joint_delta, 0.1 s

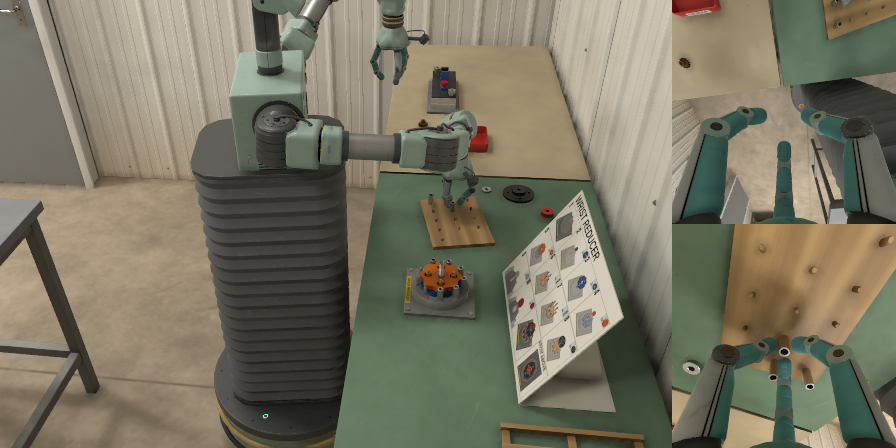R joints 87 8 -104 81 -118 89 57, 511 13 910, 0 0 -100, -99 15 0, 20, tips 0 -18 147, 16 9 147, -16 9 146. L joints 142 52 -118 125 -90 104 -46, 355 252 1195, 0 0 -100, 23 -97 0, 45, tips 0 31 147, 27 -15 147, -27 -15 147. Torso joints 426. Base. Camera 169 -1532 1965, 0 81 -59, 100 -3 -4

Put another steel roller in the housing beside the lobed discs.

R498500499500498498501491t500505500i495498500m504498500 L500500500500500500500499t500500500i500500500m500501500 B500500500
